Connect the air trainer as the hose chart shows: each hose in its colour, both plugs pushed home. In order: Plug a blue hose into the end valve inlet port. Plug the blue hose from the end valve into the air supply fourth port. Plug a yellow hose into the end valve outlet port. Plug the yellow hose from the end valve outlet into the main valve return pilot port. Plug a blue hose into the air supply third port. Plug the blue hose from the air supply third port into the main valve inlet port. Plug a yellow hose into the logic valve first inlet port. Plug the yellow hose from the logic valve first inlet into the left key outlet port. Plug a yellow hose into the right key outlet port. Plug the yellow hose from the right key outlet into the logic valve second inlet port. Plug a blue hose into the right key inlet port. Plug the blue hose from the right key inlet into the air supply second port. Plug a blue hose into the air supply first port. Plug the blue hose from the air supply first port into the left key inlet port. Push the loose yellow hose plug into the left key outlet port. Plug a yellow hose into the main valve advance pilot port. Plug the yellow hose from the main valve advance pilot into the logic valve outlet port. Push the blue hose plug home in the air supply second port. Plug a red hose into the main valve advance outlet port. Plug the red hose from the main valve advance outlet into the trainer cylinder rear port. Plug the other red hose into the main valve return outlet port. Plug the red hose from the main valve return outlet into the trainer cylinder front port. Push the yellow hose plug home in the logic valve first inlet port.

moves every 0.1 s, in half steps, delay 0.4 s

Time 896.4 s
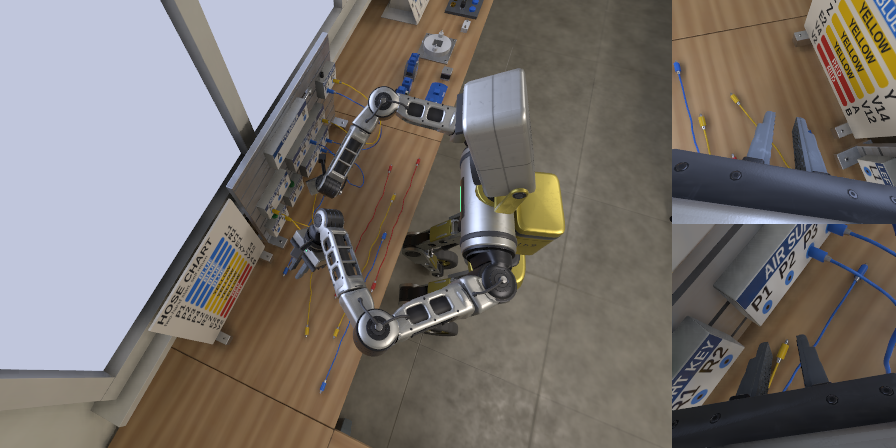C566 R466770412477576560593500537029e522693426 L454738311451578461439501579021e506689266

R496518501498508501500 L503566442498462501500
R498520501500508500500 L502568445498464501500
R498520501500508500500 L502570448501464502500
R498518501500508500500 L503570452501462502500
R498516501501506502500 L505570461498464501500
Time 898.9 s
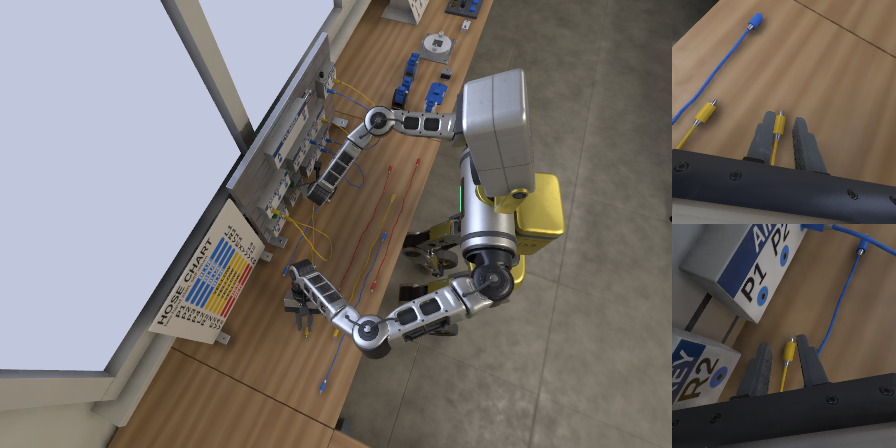C566 R463781413487577563598500521029e519704418 L456780279494576436400500510021e506713266

R502510499
hold
R500502500499500498471
hold
hold
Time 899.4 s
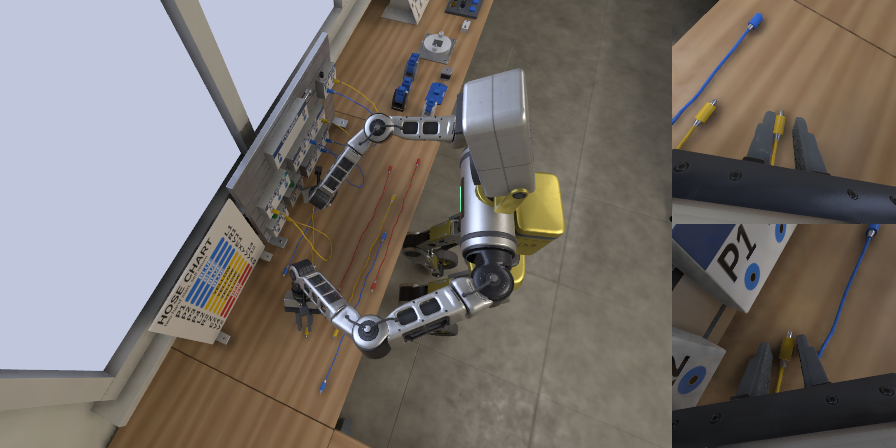C566 R463788413486576563598500522029e519709416 L456780279494576436400500510021e506713266

hold
hold
hold
L500508500501498502500
L501518502
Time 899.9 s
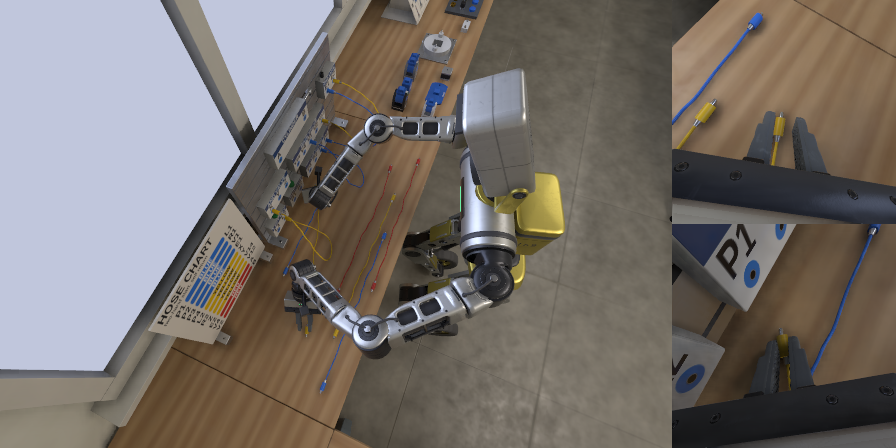C566 R463788413486577563598500522011e519709416 L456780279494576436400500509021e506713266

L501528502500498500500
L501534502500496500500
R500502500 L501532502
L500522500
L500512500
hold
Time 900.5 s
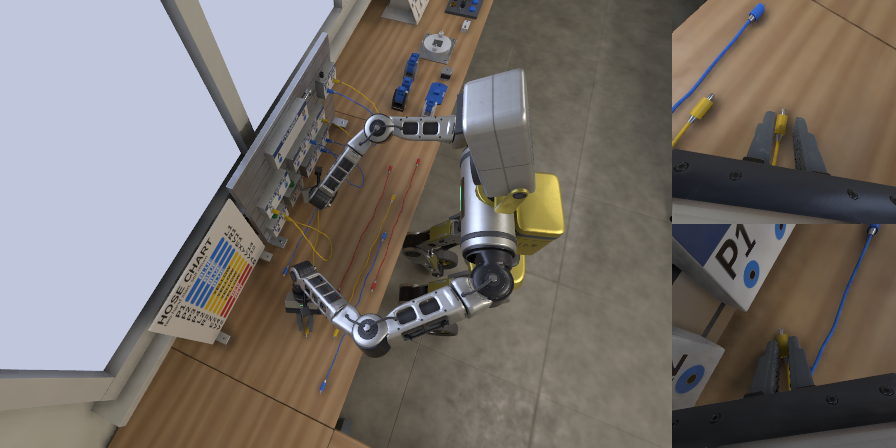C566 R463788413486577563598500522011e519709416 L456785279495577436400500508021e506715267

hold
L498504501502500499478
hold
hold
hold
hold
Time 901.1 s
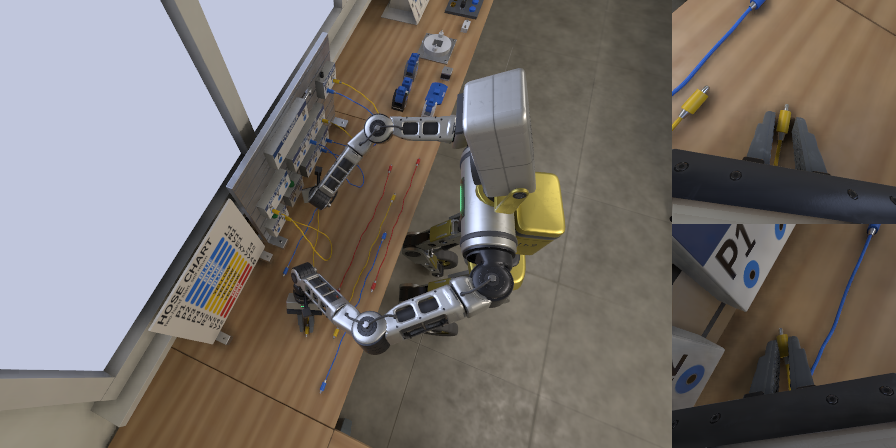C566 R463788413486577563598500522011e519709416 L456788279495576436400500507022e506717269

hold
R509488493500498500500 L501484504501504502500
R522472480500494500500 L503464510502510503500
R541454465500488500500 L510444513505520503500
R563448453500482500500 L519440511505528503500
R577454449500478500500 L527452505505528503500
R584464449500478500500 L533468500505522503500
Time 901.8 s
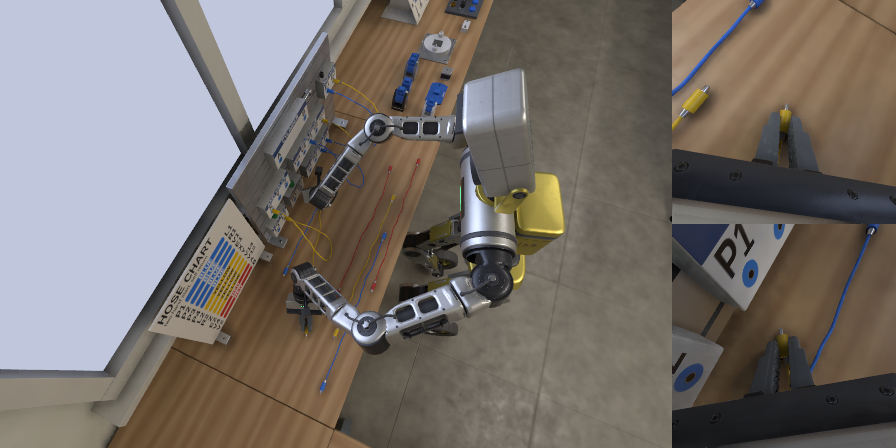C566 R464788412486577563597500522011e519708417 L456787280495577436400500508011e506716268

R589476448500478500500 L532476502504520502500
R593482447502478499500 L527478509504520502500
R594484449502478499500 L521474524506522501500
R590484452500478500500 L515466539507526502500
R577482465499482498500 L508460555507530505500
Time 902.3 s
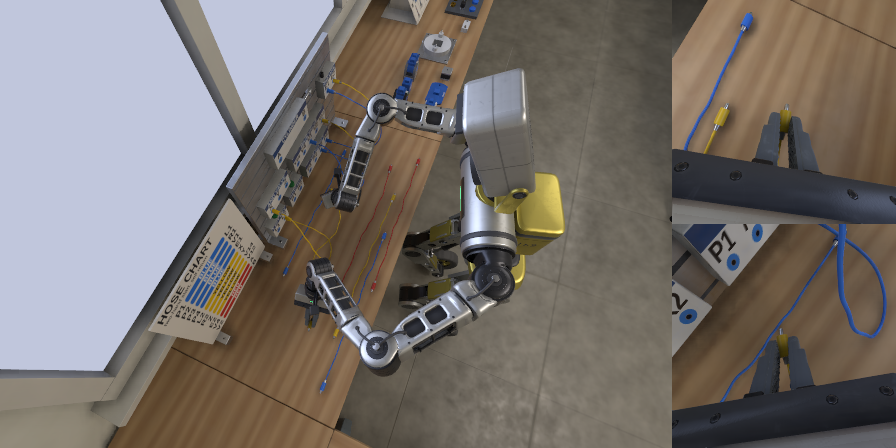C566 R481776400474577559592501539011e521695423 L462774282478579443405495530011e511708256

R560480476502486499500 L502458567507534505500e493476508
R543478487502488499500 L498456572508536504500e490474510
R529476495500490500500 L494456573509538505500
R517476505500494500500 L494456573509538505500
R507474509500494500500 L494456573509536505500
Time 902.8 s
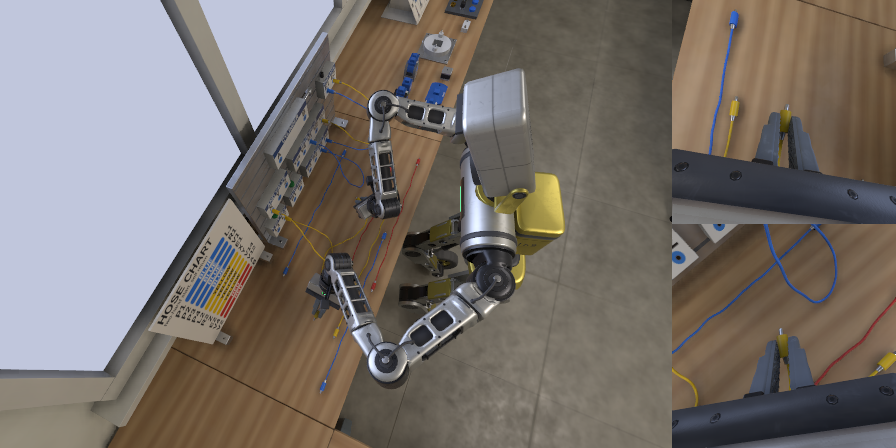C566 R505771388463577552582500557011e521690420 L467766291463581455415490551011e514704251

R500470516500492500500 L494458573509536505500
R492468522500492500500 L494458573509536505500
R483466526500490500500 L494456573508536504500
R475466530500488500500 L495456575508538504500
R469470532500488500500 L495456575509538505500
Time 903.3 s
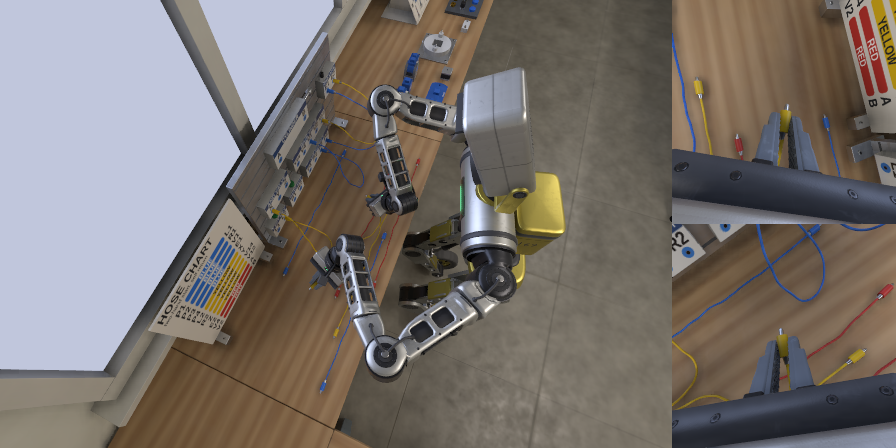C566 R513764387459577549577500564011e522686421 L466753311447582477438481576011e512698254

R464478531500490500500 L497456574509536505500
R454488526500490500500 L495458575509536505500
R446496522500488500500 L495462578509538505500
R437508517500484500500 L489472577509536505500e490494526
R427520511500482500500 L486484580509536505500e488500530
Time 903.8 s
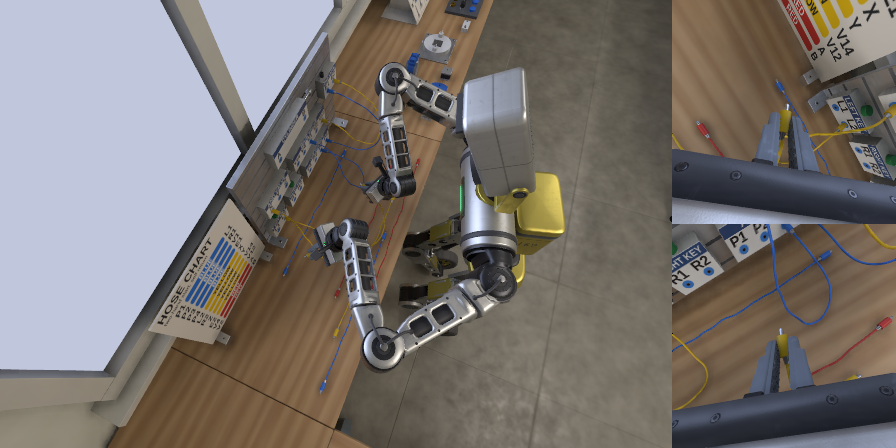C566 R508756393454577545570500571011e528677433 L465743329441580501466473590011e509694258

R417536504500480500500 L479500580509538505500e486512531
R410548499500478500500 L475514575509538505500e486520531
R410558492500478503500 L471528566509536505500
R415560488500478503500 L473536557509532505500
R435550488500482500500 L478532540507524505500
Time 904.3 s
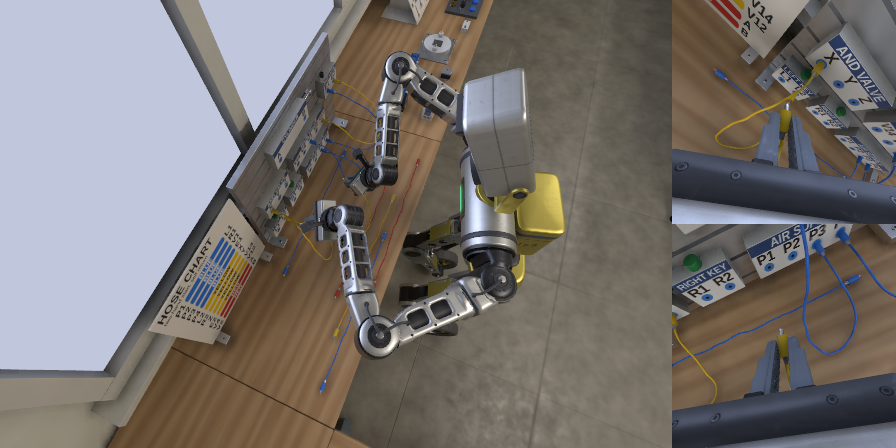C566 R494755400450577539561500579011e532678440 L463733350442576528499465594011e507692265

R456536489500486500500 L484524525504518505500
R478518492498492501500 L494514512
L498506504502502499500
R500500500
hold
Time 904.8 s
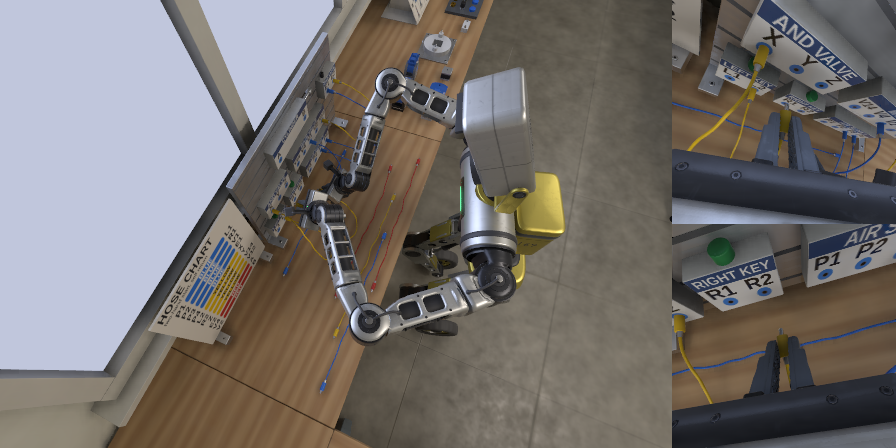C566 R469770398443577529544499590011e527688436 L455739370452570553533458585011e504699272

hold
hold
L502500499
hold
hold
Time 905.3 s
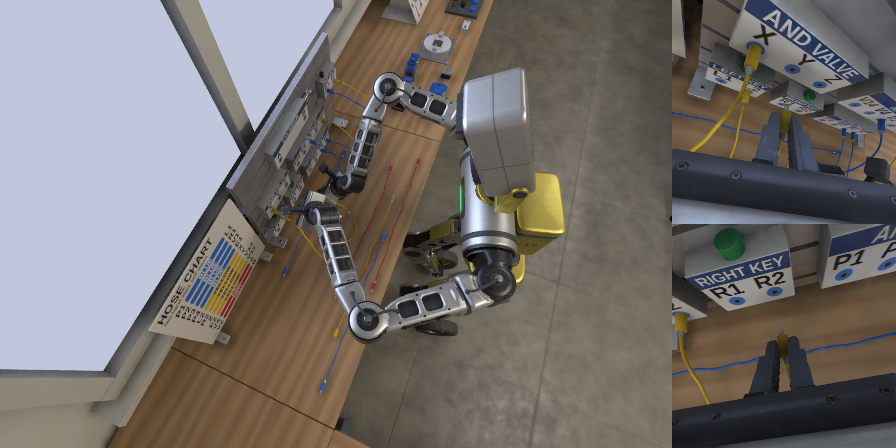C566 R466772397441577526540500591011e526690436 L454741371454569556537457583011e503700273

hold
R485500507499500498500 L485502507
R470500513 L470504513497500500500
R464502518 L464504516
R465500517e502522509 L466500514
R471500512 L471498512
R480500510 L480500510
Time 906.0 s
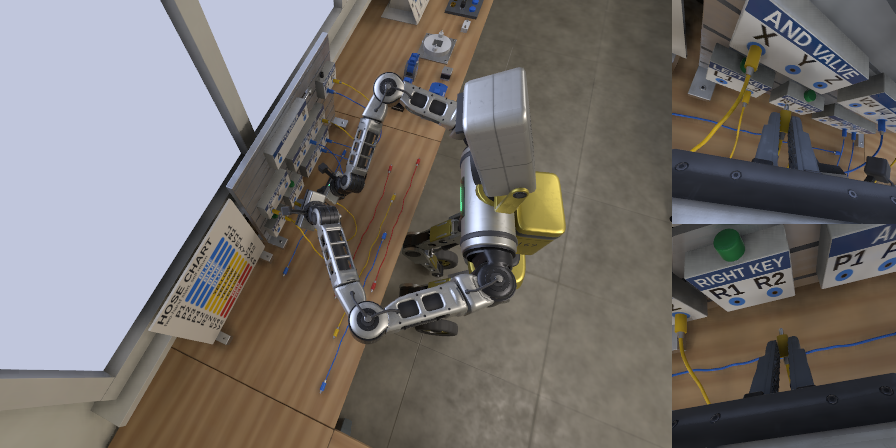C566 R465772398441577526541500591011e526690436 L453741372454569556537457583011e503700273

R490498503 L489500506
hold
R500500500
hold
hold
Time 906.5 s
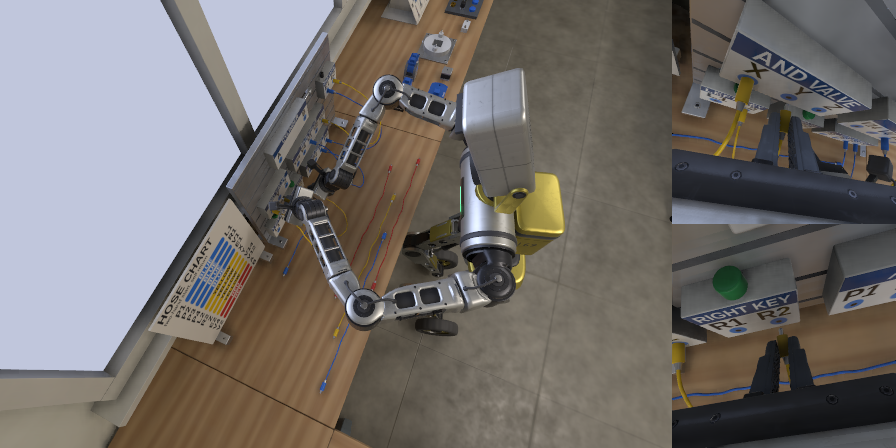C566 R457773402442577526541500591011e527693437 L445741375454570555536458583011e502701280

R497500500 L498498501
R494500502 L496498501502502499500
R491502505 L491498505
R488500504 L487500506
R487498506 L485498507
R479498509 L481498508
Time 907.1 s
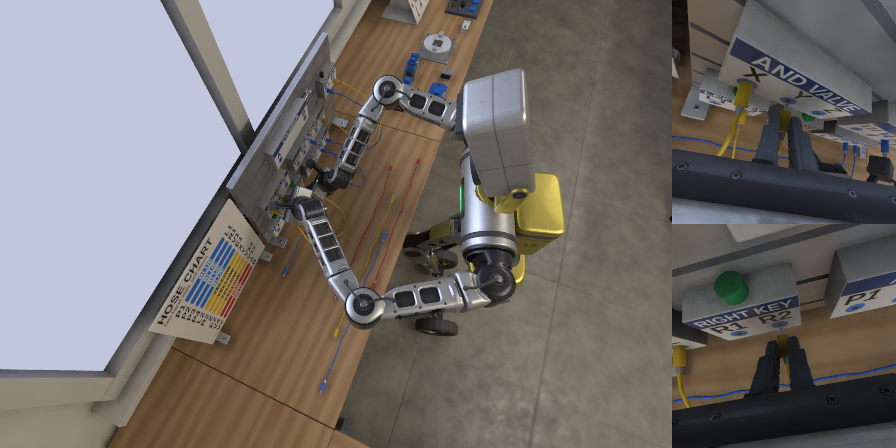C566 R456772402442577526541500591011e526693437 L444741376454570555537458583011e501701281

R475498510 L476498511
R471498512 L471498512
R471500512 L473498511
R481500508 L481498508
R492500503 L491498505
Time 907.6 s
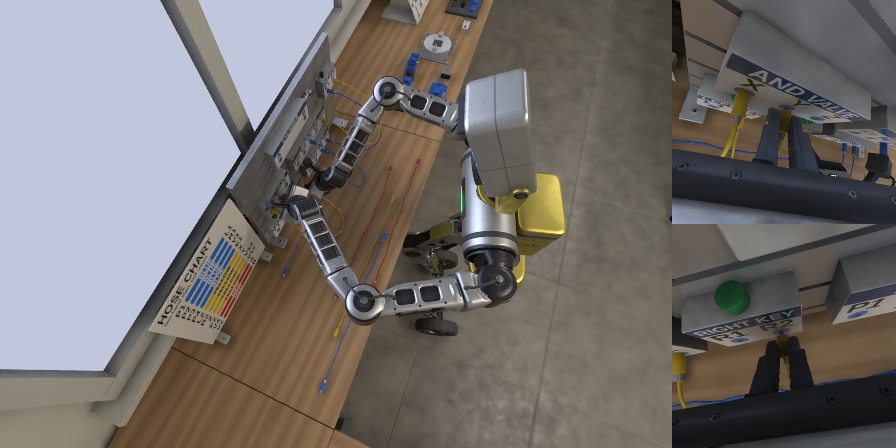C566 R454772403443578525541500591011e526694436 L442741377456571555537458583011e501702283

R502500499 L502500499
R503500498 L504500499
R503500498501500502500
hold
hold
